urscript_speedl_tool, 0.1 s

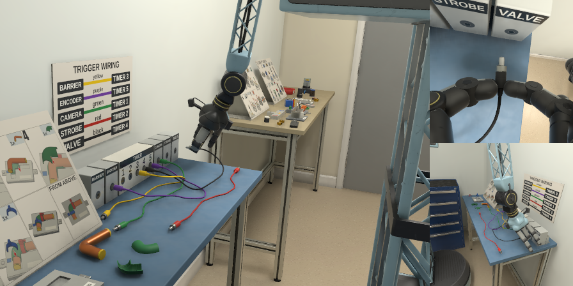R -37 426 1551, -40 89 22, 26 -12 96, 7, tips 0 -17 158, 30 94 177, 0 13 161, -30 95 177. Camera 1350, 2 25 97, 100 -6 0

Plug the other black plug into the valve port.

speedl(in_tool([0.034, 0.002, 0.093, -0.22, -0.10, 0.23]), a=5)
rq_move(255)
set_thumb([0.000, 0.000, 0.000])
set_index([0.000, 0.000, 0.000])
set_middle([0.000, 0.000, 0.000])
set_ring([0.000, 0.000, 0.000])
